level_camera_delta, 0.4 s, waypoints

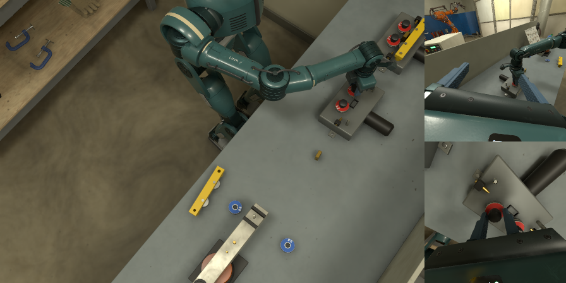R 343 1350 702, -1 100 0, 27 0 -96, 32. L 435 1063 958, 8 16 -98, -94 34 -2, 110. Base. Camera 1438, -10 93 36, 99 11 0

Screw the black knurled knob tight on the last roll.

R500499500501390500500 L500500500 B500500500
